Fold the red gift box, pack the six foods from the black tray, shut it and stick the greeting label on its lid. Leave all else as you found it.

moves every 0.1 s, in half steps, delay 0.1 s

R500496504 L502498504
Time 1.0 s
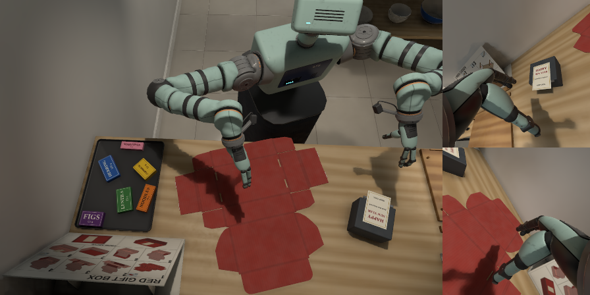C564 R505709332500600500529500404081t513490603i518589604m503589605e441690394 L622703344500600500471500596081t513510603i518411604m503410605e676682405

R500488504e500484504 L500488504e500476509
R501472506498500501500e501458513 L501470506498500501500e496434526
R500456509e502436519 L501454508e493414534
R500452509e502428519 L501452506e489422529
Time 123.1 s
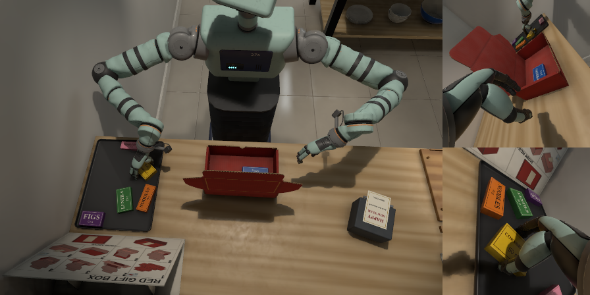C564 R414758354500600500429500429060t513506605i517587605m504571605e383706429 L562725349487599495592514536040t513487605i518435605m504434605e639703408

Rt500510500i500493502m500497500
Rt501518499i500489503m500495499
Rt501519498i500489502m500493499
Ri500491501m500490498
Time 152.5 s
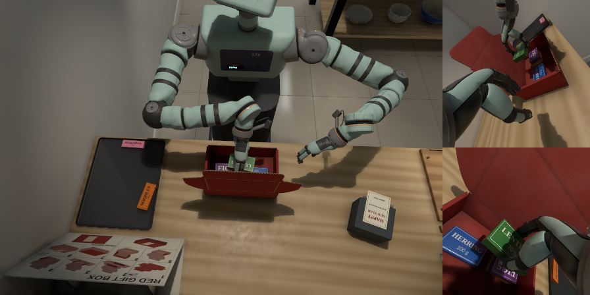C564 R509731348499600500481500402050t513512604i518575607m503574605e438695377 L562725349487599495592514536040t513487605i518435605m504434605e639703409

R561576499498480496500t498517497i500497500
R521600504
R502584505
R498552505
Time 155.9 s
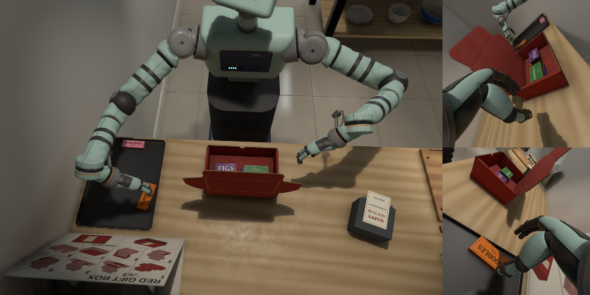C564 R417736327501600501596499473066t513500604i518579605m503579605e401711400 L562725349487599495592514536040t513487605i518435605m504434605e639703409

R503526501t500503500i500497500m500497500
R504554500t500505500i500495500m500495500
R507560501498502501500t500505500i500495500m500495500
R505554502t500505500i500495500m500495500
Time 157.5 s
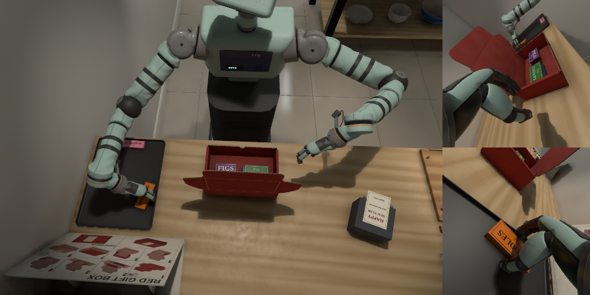C564 R416758328500600499596500472049t513509604i518570605m503570605e403722403 L562725349487599495592514536040t513487605i518435605m504434605e639703409

hold
hold
Rt500505500i500495500m500495500
hold
Rt500505500i500495500m500495500
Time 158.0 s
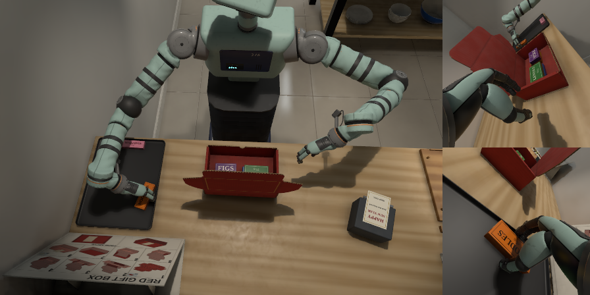C564 R416758328499600499596500472047t513510605i518569605m503569605e403722403 L562725349487599495592514536040t513487605i518435605m504434605e639703409

Rt500504500i500495500m500495500
Rt500504500i500495500m500495500
Rt500499500i499500500m500497500
Rt500507499i500497500
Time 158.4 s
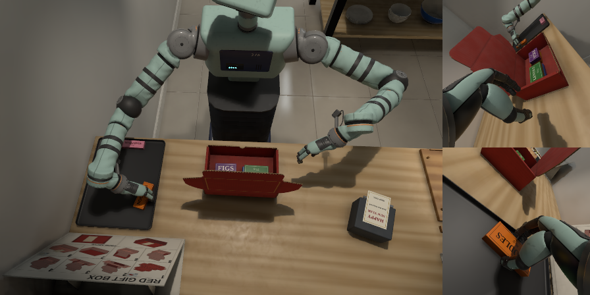C564 R416758328499600499596500472038t513513605i517564605m503563606e403722403 L562725350487599495592514536040t513487605i518435605m504434605e639703409

Rt501515498i500493499m500497499
Rt501521496i500488498m500495498
Rt501519496m500494498
Rt501520495i499486497m500491498
hold
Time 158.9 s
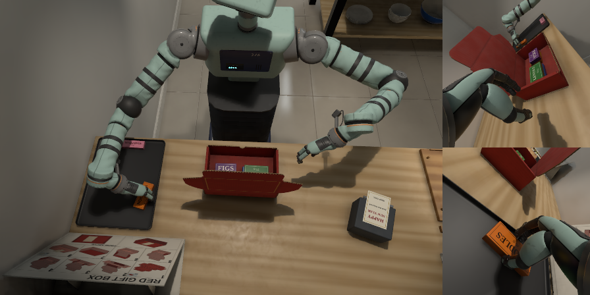C564 R416758328499600499596500472035t513516605i518563605m503563605e403722403 L562725349487599495592514536040t513487605i518435605m504434605e639703409

hold
R501444502
R502394504
R512380512500504500500
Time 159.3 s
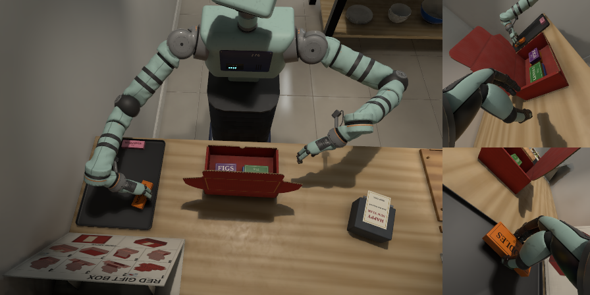C564 R416750328499600499596500472035t513516605i517563605m503563606e402720403 L562725349487599495592514536040t513487605i518435605m504434605e639703409

R528392523500510500500
R555430543502524499500
R583470563501538497500
R595490576499542498500e469528562
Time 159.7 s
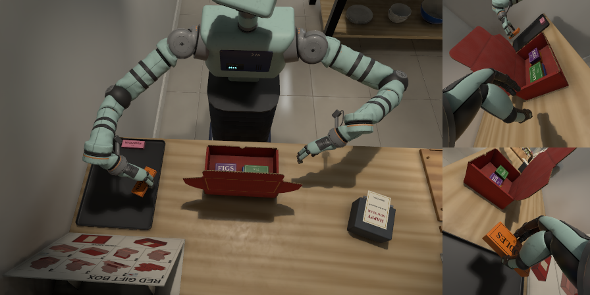C564 R425731335498600500591501458035t513516605i517563605m503563606e396713407 L562725349487599495592514536040t513487605i518435605m504434605e639703409

R599496574501542497500
R606498560501542497500
R613498546501542497500
R618496524500542496500e525502458
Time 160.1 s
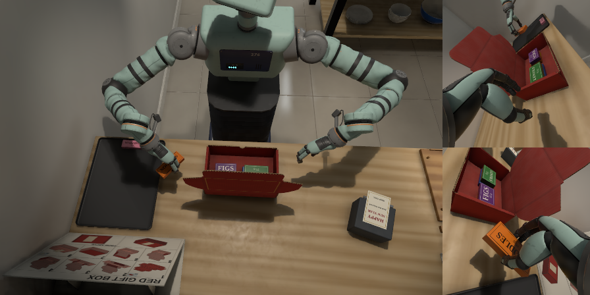C564 R447731349498600500573502431035t513516605i517563605m503563606e390715418 L562725350487599495592514536040t513487605i518435605m504434605e639703409

R622498504500542496500e549504428
R623496495499542498500e565494411
R623494495499542498500e578488406
R623494495499542498500e593482405
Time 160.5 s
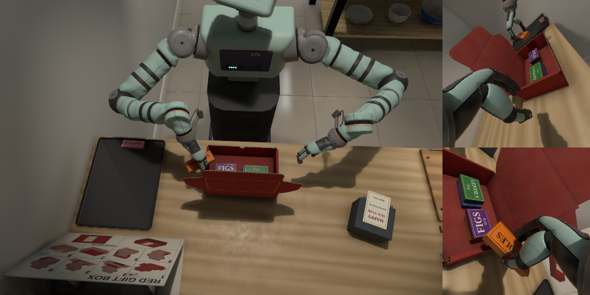C564 R474731350499600501547501412034t513516605i517563605m503563606e399714404 L562725349487599495592514536040t513487605i518435605m504434605e639703408

R623494495497540499500e606474409
R623494495497540499500e619466418
R623498495497542499500e628460429
R621504496497544499500e636458446
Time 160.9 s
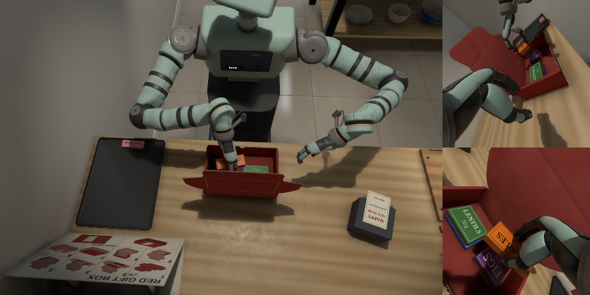C564 R501731348499600501517501401035t513516605i517563605m503563606e422708384 L562725349487599495592514536040t513487605i518435605m504434605e639703408

R610518496499540498500e629472464
R572554498499524498500e583518489
R529586502e534562507
R503574503
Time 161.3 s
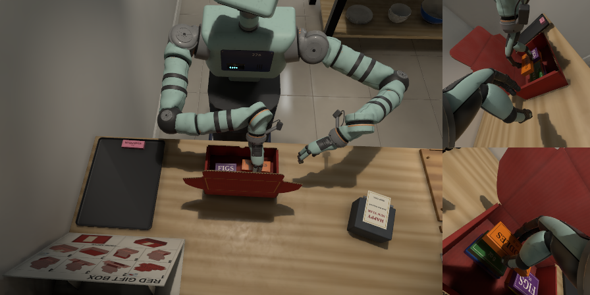C564 R521743347499600501493501400035t513516605i517563605m503563606e448707377 L562725350487599495592514536040t513487605i518435605m504434605e639703408

R497548503
R499522503
hold
hold
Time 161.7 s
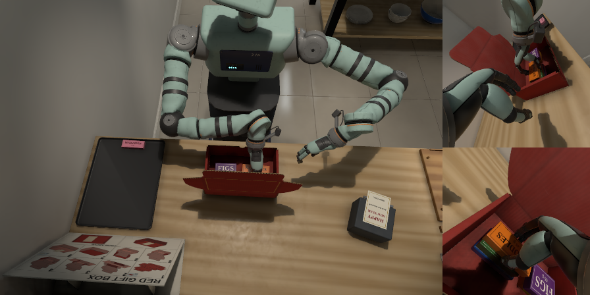C564 R521748347500600500493500400034t513515604i517563605m503562605e448711378 L562725350487599495592514536040t513487605i518435605m504434605e639703409

R499506503
Rt501515497i500490498m501494498
Rt500505500i500497500m500498500
R500504504t500499500i500501500m500501500
R500500504t500499500i500502500m500501500
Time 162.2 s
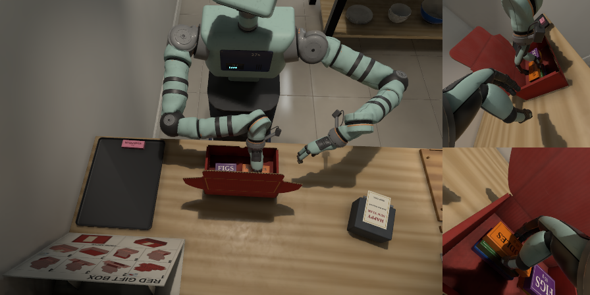C564 R521748347500600500493500400036t512514605i517563605m503563605e448712378 L562725350487599495592514536040t513487605i518435605m504434605e639703408

R497488503t500499500i500502500m500502500
R495444502t500498500i500502500m500502500
R486404504t500495500i500505500m500506500
R449416508t500494500i500506500m500507500
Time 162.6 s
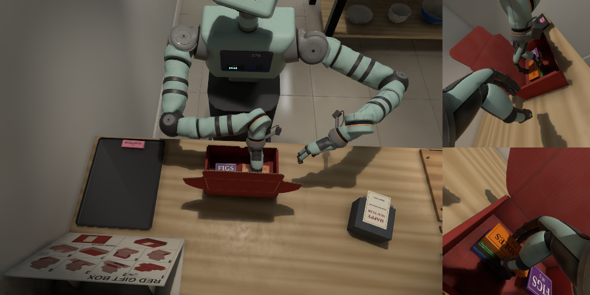C564 R520744347500600500493500400040t512513605i517565605m503565606e448708377 L562725349487599495592514536040t513487605i518435605m504434605e639703408

R408448511499502498500m500505500
R386476510500502496500i501502500e394504528
R378492511t501499500e388522544
R376500512501500497500e391522555
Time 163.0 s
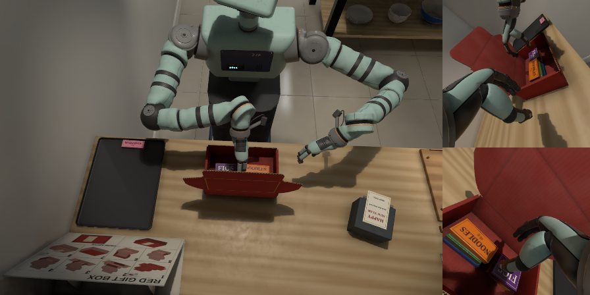C564 R500731349502600499493500400051t512507605i517571605m503571606e425702382 L562725350487599495592514536040t513487605i518435605m504434605e639703408

R378500511e392518566
R378500511501500497500m501500500e397516577
R378500511e403512587
R378502511501502497500e411506595
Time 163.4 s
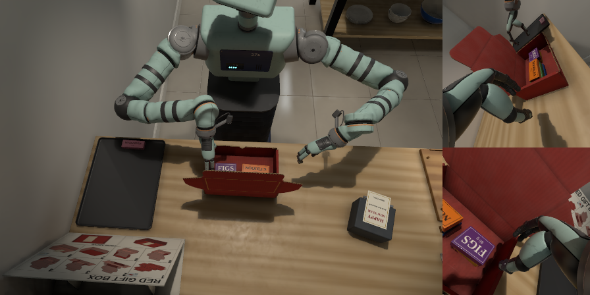C564 R477731350505600500493500400051t513507605i518571605m503571606e406705394 L562725350487599495592514536040t513487605i518435605m504434605e639703409

R378502511e421498601
R378500511499502498500e431490605
R379498513499502498500
R381502518501500497500
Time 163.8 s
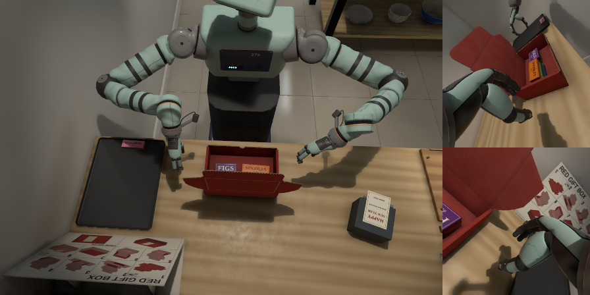C564 R450732352507600499492500400051t513507605i518571605m504571606e388705417 L562725349487599495592514536040t513487605i518435605m504434605e639703409

R389502526501500497500
R408502535499502498500e474452599
R431504542499502498500e488434586 Le499502498
R444506545e498436573
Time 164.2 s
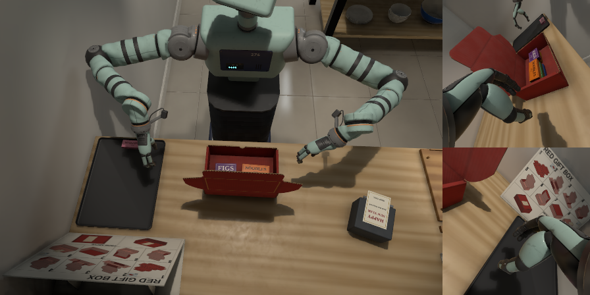C564 R426733358510600499492500400051t513507605i518571605m504571606e379694441 L562725350487599495592514535040t513487605i518435605m504434605e639703409

R443506554501500497500e496508579 Le499502498
R433510565e497578591
R417510574501502497500e508592600
R411512580501502497500
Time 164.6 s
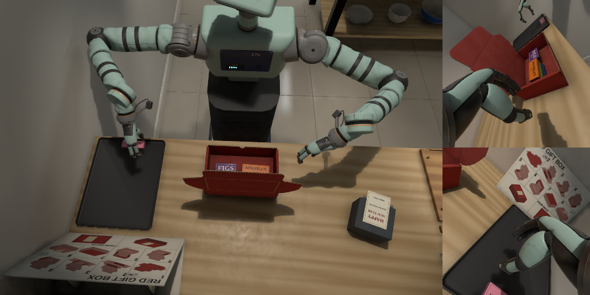C564 R413734369512599499492500400051t513507605i518571605m504571606e378695460 L562725349487599495592514536040t513487605i518435605m504434605e639703409

R426510569
R464504536
hold
hold
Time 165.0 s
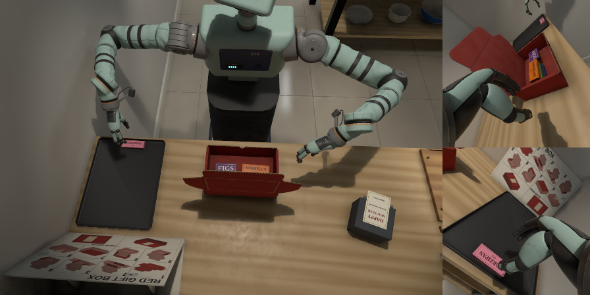C564 R398736382513599498491499400051t513507605i518571605m504571606e382708477 L562725350487599495592514536040t513487605i518435605m504434605e639703408

hold
hold
hold
R502498504
